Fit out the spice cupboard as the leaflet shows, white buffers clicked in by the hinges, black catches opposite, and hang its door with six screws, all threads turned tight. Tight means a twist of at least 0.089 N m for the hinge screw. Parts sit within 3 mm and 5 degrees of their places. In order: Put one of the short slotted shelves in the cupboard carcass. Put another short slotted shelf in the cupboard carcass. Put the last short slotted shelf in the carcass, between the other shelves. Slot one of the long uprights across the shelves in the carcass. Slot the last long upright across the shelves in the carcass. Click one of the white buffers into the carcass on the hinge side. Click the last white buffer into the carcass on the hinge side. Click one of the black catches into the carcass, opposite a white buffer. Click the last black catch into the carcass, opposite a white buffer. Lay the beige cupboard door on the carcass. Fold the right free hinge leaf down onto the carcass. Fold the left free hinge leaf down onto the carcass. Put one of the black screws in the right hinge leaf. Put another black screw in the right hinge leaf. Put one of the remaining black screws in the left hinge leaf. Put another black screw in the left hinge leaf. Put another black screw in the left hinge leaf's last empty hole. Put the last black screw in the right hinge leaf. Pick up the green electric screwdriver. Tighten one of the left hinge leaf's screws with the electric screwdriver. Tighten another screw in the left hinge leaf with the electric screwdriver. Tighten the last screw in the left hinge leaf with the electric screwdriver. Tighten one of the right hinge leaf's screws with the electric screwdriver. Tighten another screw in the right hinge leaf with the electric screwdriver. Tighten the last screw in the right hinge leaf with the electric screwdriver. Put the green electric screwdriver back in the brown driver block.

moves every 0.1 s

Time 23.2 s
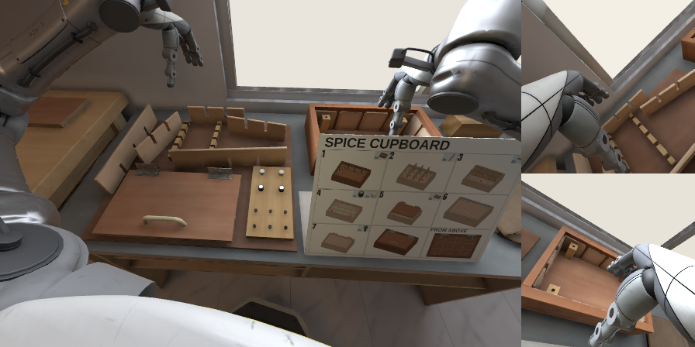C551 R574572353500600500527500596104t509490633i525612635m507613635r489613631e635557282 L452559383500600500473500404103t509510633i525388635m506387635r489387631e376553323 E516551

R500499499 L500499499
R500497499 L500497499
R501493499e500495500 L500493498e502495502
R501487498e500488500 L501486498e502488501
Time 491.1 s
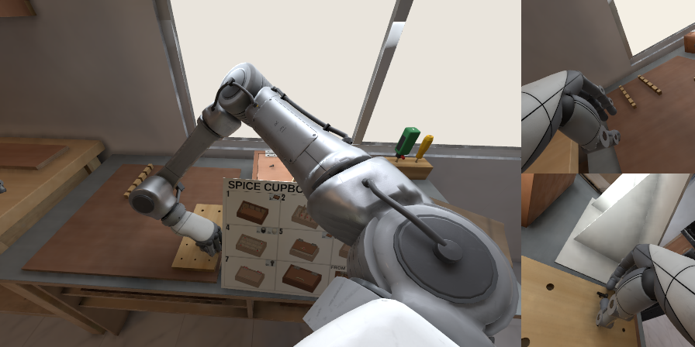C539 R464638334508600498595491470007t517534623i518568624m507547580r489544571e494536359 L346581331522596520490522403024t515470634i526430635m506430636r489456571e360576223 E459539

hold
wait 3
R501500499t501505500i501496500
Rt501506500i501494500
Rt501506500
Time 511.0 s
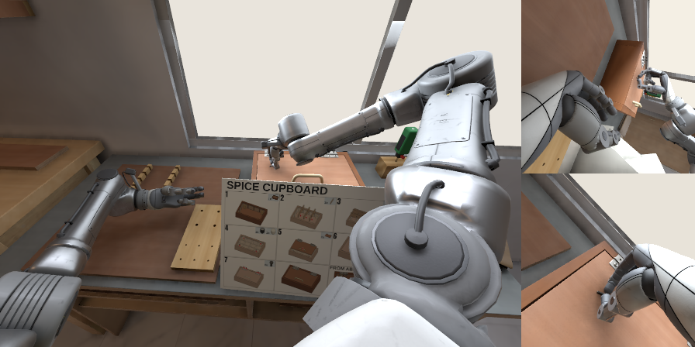C539 R512619410499600500475500597000t518541623i519559623m507547577r489544569e592529350 L447613367593467481463430439024t515470634i526430635m506430636r489456571e411589277 E459539

Ri501495498m500500497r500500497
Rm500500497r500500497
R500498498m500500497r500500497
hold
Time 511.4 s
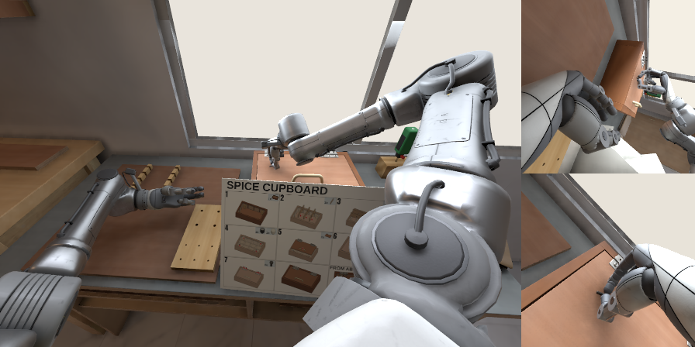C539 R512619410500600500475500597000t518541623i520559624m507547574r489544565e592529350 L447613367593467481463430439024t515470634i526430635m506430636r489456571e411589277 E459539

R500497499m500500497r500501497
R500496499
R500494499m500500497
R500495498i500496498m500501498r500501499
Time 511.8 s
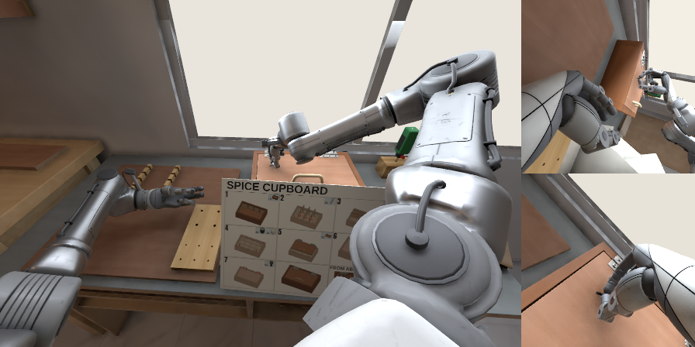C539 R512617410499600500475500597000t518541623i520559624m507547570r489545563e592529350 L447613367593467481463430439024t515470634i526430635m506430636r489456571e411589277 E459539

hold
R500498499
hold
hold
hold
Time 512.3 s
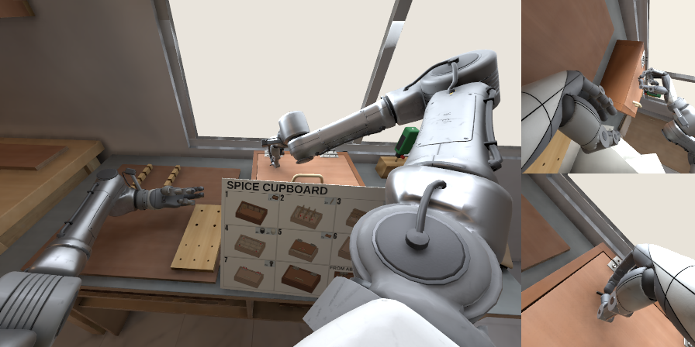C539 R512617410499600500475500597000t518541623i519559624m507548570r489545562e592529350 L447613367593467481463430439024t515470634i526430635m506430636r489456571e411589277 E459539

R499490500502498498500
R498483502504496495500
R496484505506493491500
R495492508508491489500
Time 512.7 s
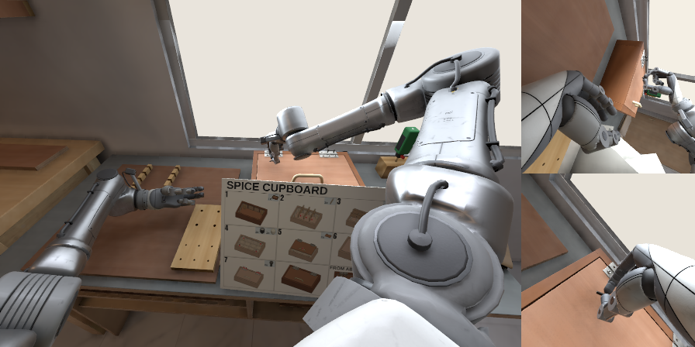C539 R511613412506600505470497595000t518541623i519559624m507548570r489545562e591528350 L447613367593467480463430439024t515470634i526430635m506430636r489456571e411589277 E459539

R495496511509490487500e484500511
R496498511510490487500
R495497510510490487500
R495498509509490487500
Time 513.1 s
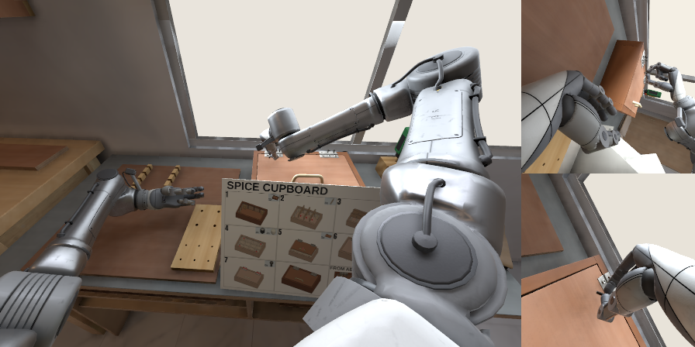C539 R510612417522595520455492589000t518541623i519559624m507548570r489545562e587528353 L447613367593467481463430439024t515470634i526430635m506430636r489456571e411589277 E459539

R495498510510490487500t501507497
R496498510510489487500
R496499510510489487500
R496498510510490487500
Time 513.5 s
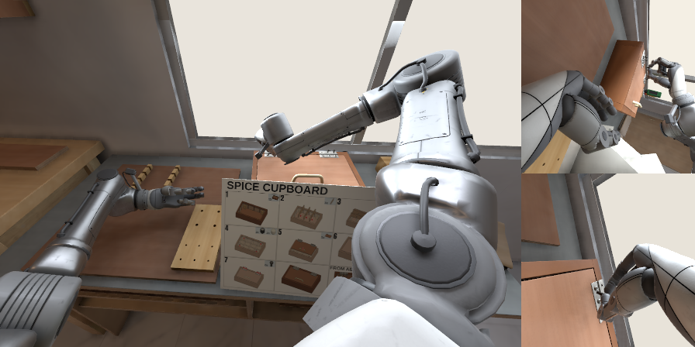C539 R509611423535586537440490580000t518542623i519559624m507548570r489545562e582530356 L447613367593467481463430439024t515470634i526430635m506430636r489456571e411589277 E459539

R495498510510490487500
R496498510509490487500
R496499510509490487500 L501498496
R497499510510489487500e488502506
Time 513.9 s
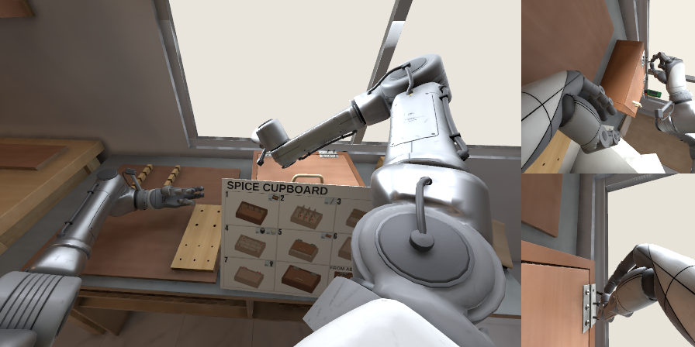C539 R507610428544573553428493569000t518542623i519559624m507548570r489545562e578532359 L447613367593467481463430439024t515470634i526430635m506430636r489456571e411589277 E459539

R497500510510489487500e489503506
R497500510510490488500
R498504510508491489500
R499508509507492490500
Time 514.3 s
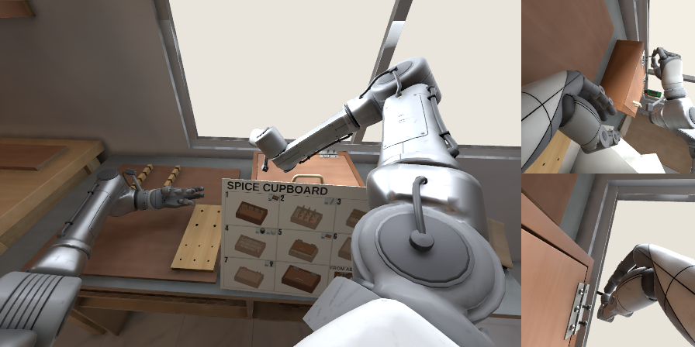C539 R506611434546557568418498557000t518542623i519559624m507548570r489545562e575534361 L447613367593467481463430439024t515470634i526430635m506430636r489456571e411589277 E459539

R501510506505495494500
R502509503
R502505500t500507497i501496499
Rt500507497
